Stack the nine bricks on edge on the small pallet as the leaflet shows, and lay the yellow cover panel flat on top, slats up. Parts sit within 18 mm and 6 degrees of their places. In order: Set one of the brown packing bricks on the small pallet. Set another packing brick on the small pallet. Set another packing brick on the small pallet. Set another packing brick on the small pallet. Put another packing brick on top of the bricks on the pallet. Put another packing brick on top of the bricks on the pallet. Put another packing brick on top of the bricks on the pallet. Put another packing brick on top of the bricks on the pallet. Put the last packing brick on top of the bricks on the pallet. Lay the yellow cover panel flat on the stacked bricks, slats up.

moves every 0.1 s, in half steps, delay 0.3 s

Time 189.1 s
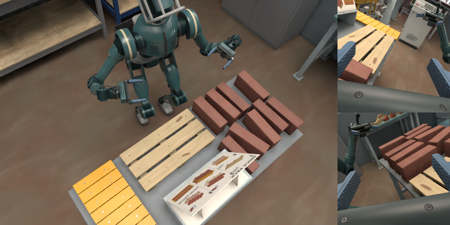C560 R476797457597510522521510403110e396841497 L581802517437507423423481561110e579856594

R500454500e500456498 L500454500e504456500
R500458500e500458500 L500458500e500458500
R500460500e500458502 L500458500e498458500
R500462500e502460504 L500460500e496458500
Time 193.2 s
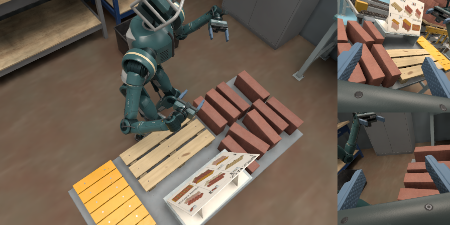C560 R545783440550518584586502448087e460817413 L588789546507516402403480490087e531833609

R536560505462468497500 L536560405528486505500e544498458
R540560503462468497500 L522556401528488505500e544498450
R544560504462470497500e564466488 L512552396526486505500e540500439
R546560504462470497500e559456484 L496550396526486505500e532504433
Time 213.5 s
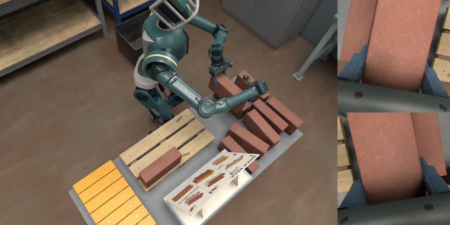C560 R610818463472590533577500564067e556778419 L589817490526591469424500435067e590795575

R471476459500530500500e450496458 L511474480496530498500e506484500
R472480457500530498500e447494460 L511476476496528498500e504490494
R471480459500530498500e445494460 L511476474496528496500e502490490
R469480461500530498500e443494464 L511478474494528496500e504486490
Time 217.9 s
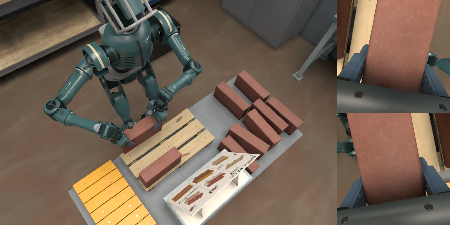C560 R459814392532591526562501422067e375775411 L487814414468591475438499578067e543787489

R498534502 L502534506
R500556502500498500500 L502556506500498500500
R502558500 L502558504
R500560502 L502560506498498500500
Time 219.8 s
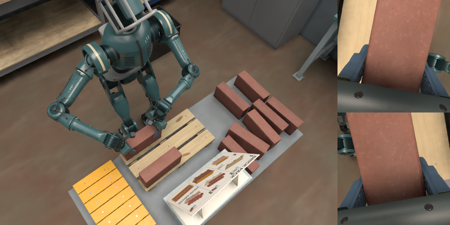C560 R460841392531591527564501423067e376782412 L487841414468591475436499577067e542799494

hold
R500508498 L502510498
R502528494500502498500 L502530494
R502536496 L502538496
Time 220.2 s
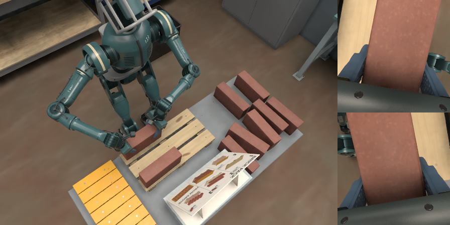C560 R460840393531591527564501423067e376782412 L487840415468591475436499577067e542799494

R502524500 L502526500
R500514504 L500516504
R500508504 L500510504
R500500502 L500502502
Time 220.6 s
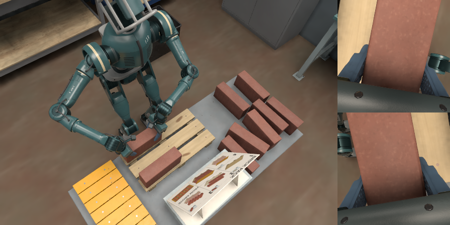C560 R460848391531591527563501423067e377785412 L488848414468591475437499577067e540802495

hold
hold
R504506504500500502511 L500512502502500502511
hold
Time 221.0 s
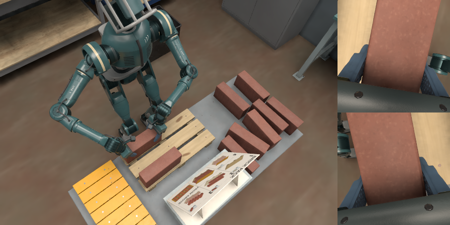C560 R460851391532591526563500423067e377786412 L488851414469592474437500577067e540803495

L502512504502500502500
hold
R494488502 L500486502
R496458502 L500456502
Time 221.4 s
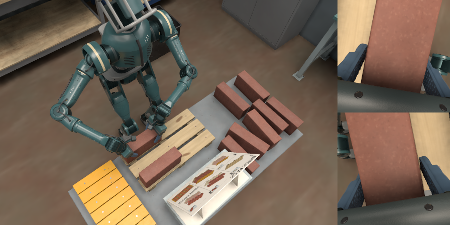C560 R461851392532591526564500423078e378786412 L488852414468591475437500577078e539803495

R502432504 L504432506500498500500
R512424508500494500500 L511424514500494500500e522478503
R520438509500486502500 L511438522500486500500e524488511
R528464505500474502500 L507464526500476500500
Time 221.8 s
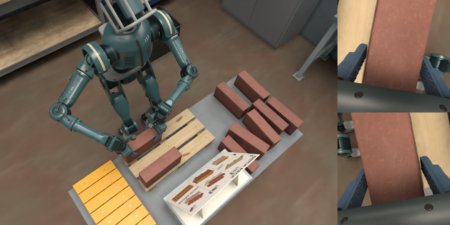C560 R461846392532591526563500423078e377785412 L488846414468591475437499577078e540802495

R530484499500466500500 L503486530502468500500
R532492497502464500500 L503494536502464500500
R534494497500464500500 L505496540502464500500
R538496501500464500500 L507498540500464500500
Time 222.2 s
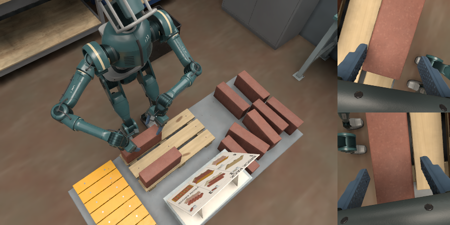C560 R466835393527591531575500434078e384783408 L489835419473591469425499566078e546800498

R540498501500464500500e563498484 L507500538500466500500
R542500504500464500500 L505500538502466500500
R544498506498464500500 L503500538502464500500
R546498508498466500500 L501500536502464500500
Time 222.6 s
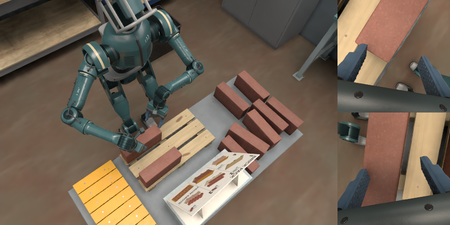C560 R474834393518591538590501456078e396785405 L491835428481591463410500544078e549803503

R546498508500466500500 L501502534500466500500
R546500508500466500500 L499500532500466500500
R542500508500470500500 L499500530500470500500
R532500505498476500500 L497500524502478500500
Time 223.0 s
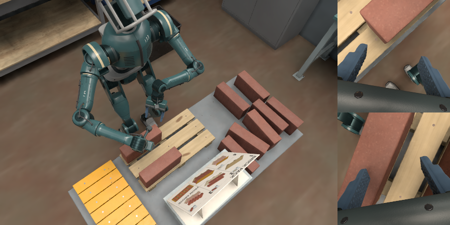C560 R482834394509591540597500477078e407784404 L491835434490591460403499523078e550805505

R518500503500486500500 L497500514502486500500
R508500500500494500500 L498500506
hold
hold
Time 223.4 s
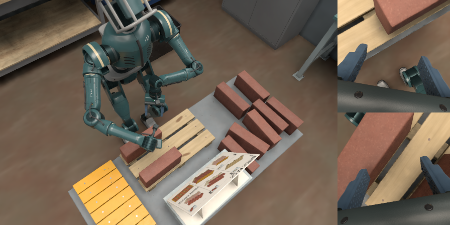C560 R490834396500591541600501497078e420784404 L491835440498591459400499504078e549808506

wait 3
R500502498 L502502498
R500504496 L502504498
hold
hold
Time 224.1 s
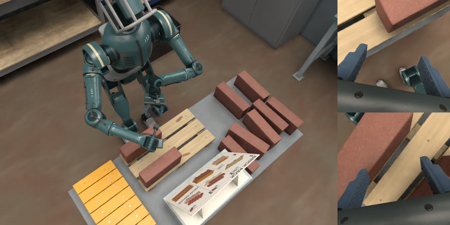C560 R490834396500591541600501499078e422784404 L490835440498591460400499503078e548808506

hold
B501501502
B504505509
B510510521
B515516533
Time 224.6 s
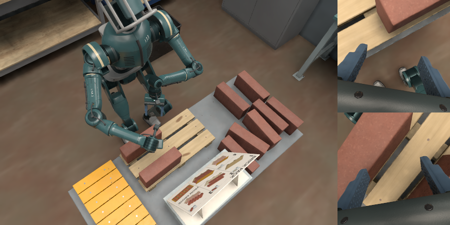C560 R490835395500591541600501499078e422784404 L491835440498591460400499502078e549808507

B520522544
R502500500 B524527554
B528531562
B530535569
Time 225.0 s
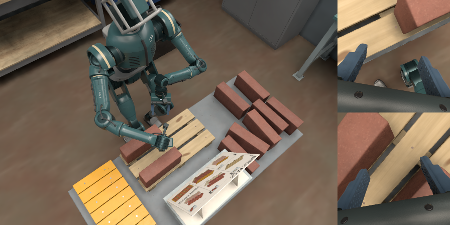C560 R506835398497591541600500505078e434784402 L503835443501591460400499496078e554808511

B532538574
B533540578
B534540579
B534540578
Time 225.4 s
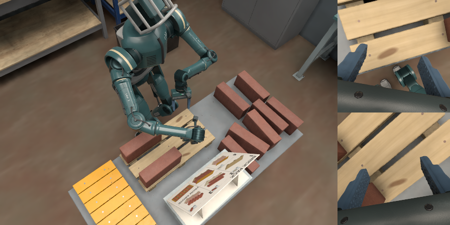C560 R552835413488591540596501527078e484784403 L540835457510591461403499474078e577808537

B533538575
B530536571
B528533566
B525529558
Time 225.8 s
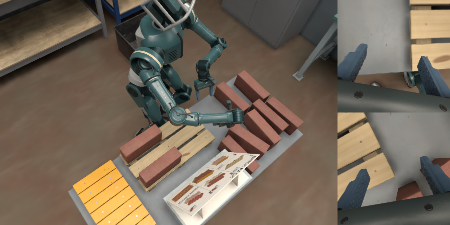C560 R591835436481591537589501545078e521784411 L571835476517591463410499456078e589808558

B522524549
B517519538
B512513527
B507507516
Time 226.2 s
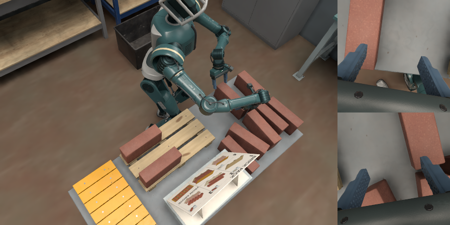C560 R623835464474591532579501561078e560784427 L595835500524591467420499440078e598808585

hold
hold
hold
hold
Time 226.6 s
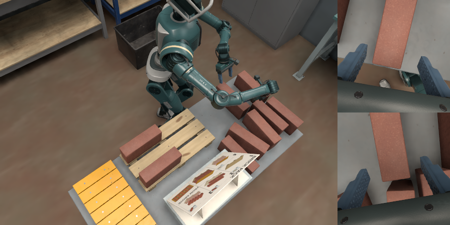C560 R633835476472591530575501567078e577784437 L603835510526591469425499434078e601808598

hold
R492530506500502500500 L508528494
R484560509502504500500 L515558487498502498500
R478580511502504500500 L521576485
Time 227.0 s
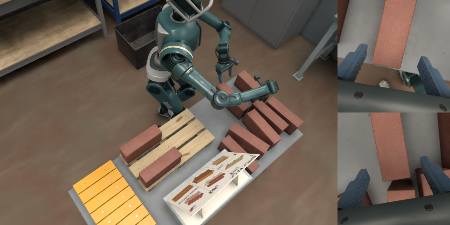C560 R633835476472591531575501566078e577784437 L603835510526591469424499434078e601808597

R480578511502504500500 L519574487
R486568509 L512564490498500498500
R494556506500502500500 L504552496
R500550502 L502546500
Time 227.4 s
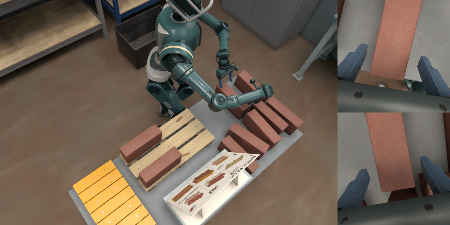C560 R629849478473591532577500564078e573791436 L607849507526591468424500435078e598812598

R500548500 L500546500
R500546500 L500546500
R500542502 L500542500
R500526500 L500526500
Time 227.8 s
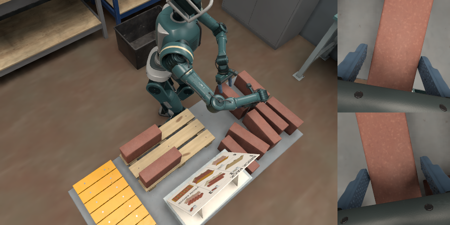C560 R628860479473591532577500564078e573795438 L607860506527591467424500435078e595816599

hold
hold
hold
hold
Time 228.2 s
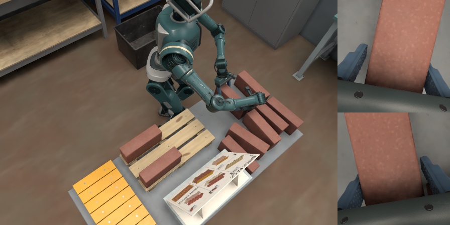C560 R628866479473591532577500564078e573798440 L607865506527591467424500435078e594818600

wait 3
R500500500500500500460 L500500498500500500460
R500500500500500500460 L500500498500500500460
R500500500500500500460 L500498500500500500460
R502500500500500500460 L504498504502498500460
R502500502500500500490 L504500502500498500490
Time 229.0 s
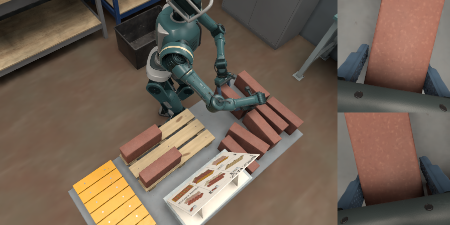C560 R628866479473591532577500564072e573797440 L607865506527591467423499436070e593818600

R502500502500500500490 L504500502500498502490
R502496502500500500490 L504496502500498502490
R502488502 L504488504
R502476502 L504476504
R502458502 L504458504
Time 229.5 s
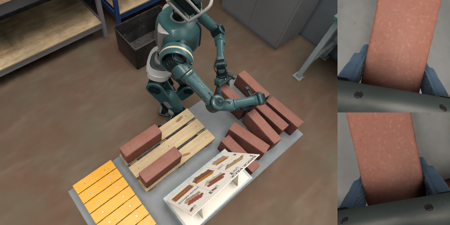C560 R628866479473591532577500564067e573797440 L607865506527591468423500436067e594818599

R502432500 L502432500
R500408498 L502410500
R502384496 L502386502498498498500
R502376496 L502378502
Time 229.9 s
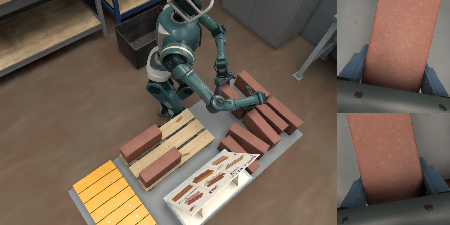C560 R628863479472590532577501563067e573796438 L607862506526591468423500436067e595816599

R504378492 L504380498
R505388484 L504390490
R507404478500506498500 L512406488498504498500
R499434474500518498500 L518436495498516498500
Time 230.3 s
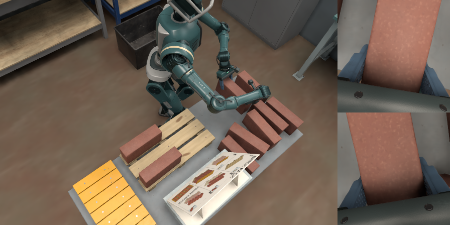C560 R628846479473591532578501563067e573790435 L607845506526591468423500436067e599811597

R493462474502528498500 L522464499498526498500
R491474474502530498500 L524474499496528498500
R489474474502530498500 L524474495496528498500
R489472474502530498500 L526472493496528498500
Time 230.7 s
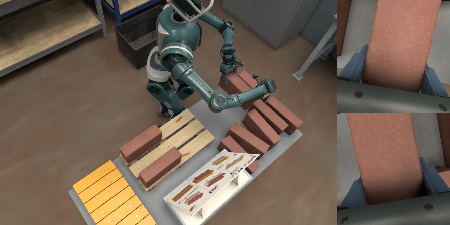C560 R629831476475591534581501558067e572784431 L609830504524591467419500441067e603804594

R491474472502532498500 L530474489496528496500
R491478472502532498500 L532476487496528498500
R491478474502532498500 L533478485496528498500
R491478476502530498500 L531476483496528498500
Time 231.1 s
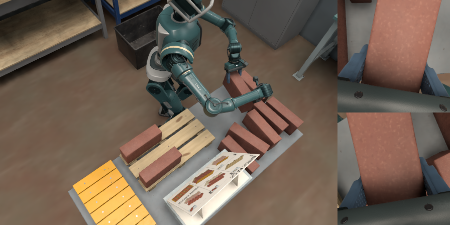C560 R626829470484591539594501535067e563783423 L615829503514591462406499465067e605800596

R489478476502530496500 L533476481494528498500
R489478478502532496500 L533476479496528498500
R489478480502530496500 L531476479494526498500
R491478482502526496500 L529474479494522498500
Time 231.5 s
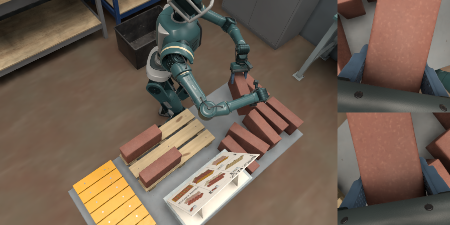C560 R625829465492591541599502515067e557783420 L620829500505591460401499485067e606798594

R493478486502520496500 L525474483496518498500
R494478490502514496500 L519474487496512498500
R496478496502508496500 L512476492494506498500
hold
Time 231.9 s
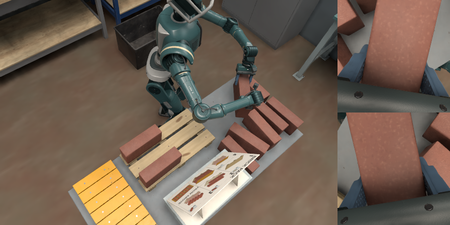C560 R623829461502591541600501492067e550782416 L626830496496591460400499508067e607795589

R498478502
L502474498496496500500
hold
hold
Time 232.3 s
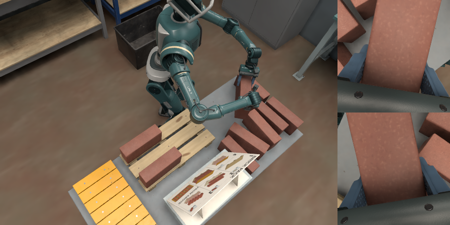C560 R623829459506591541599501484067e547782414 L628830494493591460401499516067e607793586

B500499497
B500499489
B501498477
L502476498 B502498464
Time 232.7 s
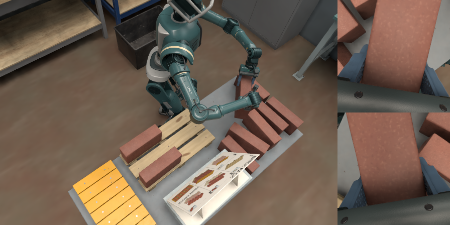C560 R623829459506591541599501484067e547782414 L628829494493591460401499516067e607793586

B502496453
B502496443
B503495435
B503495428
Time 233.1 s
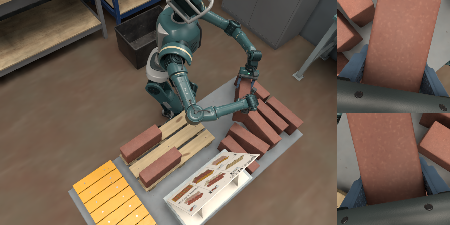C560 R618829452508591540598501478067e540782412 L626829486491591461402499522067e610793580

B503494424
B503494421
B504493420
B504494420
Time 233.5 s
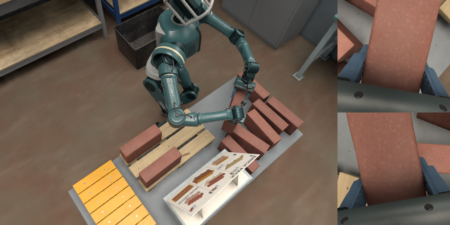C560 R600829432515591538592501460067e516782407 L614830465483591463408499539067e616793559

B504494423
B503495429
B503495436
B502496445
